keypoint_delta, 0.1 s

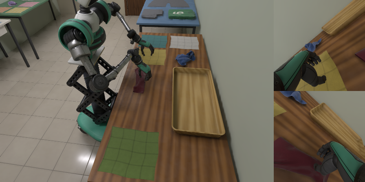R 24 834 1106, -17 98 3, 97 17 -15, 30, tips 15 24 124, 21 69 125, 4 69 125, -13 70 122, -28 72 109. L 67 823 1415, 17 99 -2, -97 17 16, 49, tips 15 -15 124, 21 -79 125, 4 -79 125, -13 -80 122, -27 -81 110. Base. Camera 1680, -2 66 75, 100 3 0

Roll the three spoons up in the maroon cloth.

R506504500492496500491500500t500501500i500500500m500500500r500500500l500500500 L500500500496501500504500499t500500500i500500500m500500500r500500500l500500500
